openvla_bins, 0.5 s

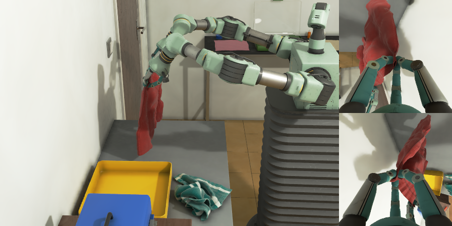R -76 -219 2075, -56 79 26, 51 58 -64, 3, tips 0 -5 146, 5 7 146, -13 6 146. L -98 -128 1894, -53 63 57, -58 22 -78, 0, tips 0 6 147, 7 -8 148, -7 0 147. Base. Camera 1891, -2 -89 -45

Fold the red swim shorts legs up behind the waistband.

128 128 128 128 128 128 65 128 128 128 128 128 128 128 128 128 128 128 128 128 128 128 81 128 128 128 128 128 128 128 128 128 128 128 128
